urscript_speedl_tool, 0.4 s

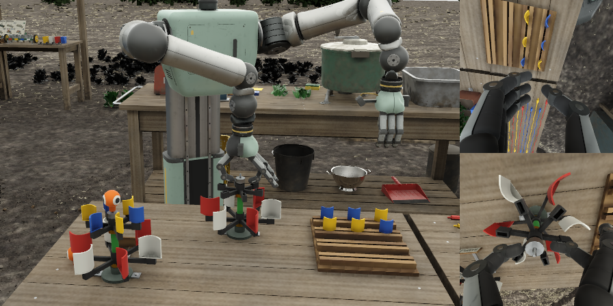R 37 542 1368, -1 100 0, 99 1 -11, 41, tips 0 -30 128, 23 98 132, 0 28 130, -23 99 132. L 451 416 1388, 0 100 0, 0 0 100, 17, tips 0 18 145, 23 -16 147, 0 -17 147, -23 -16 146. Base. Camera 1550, 0 31 95, 100 -1 0

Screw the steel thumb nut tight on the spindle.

speedl(in_tool([0.002, 0.005, 0.000, 0.00, 0.01, -2.13]), a=5) # right
rq_move(173) # right
set_thumb([0.000, 0.000, 0.000]) # right
set_index([0.000, 0.003, -0.001]) # right
set_middle([0.000, 0.000, 0.000]) # right
set_ring([0.000, 0.000, 0.000]) # right
speedl(in_tool([0.000, 0.000, 0.000, 0.00, 0.00, 0.00]), a=5) # left
rq_move(221) # left
set_thumb([0.000, 0.000, 0.000]) # left
set_index([0.000, 0.000, 0.000]) # left
set_middle([0.000, 0.000, 0.000]) # left
set_ring([0.000, 0.000, 0.000]) # left
set_base([0.000, 0.000, 0.000])
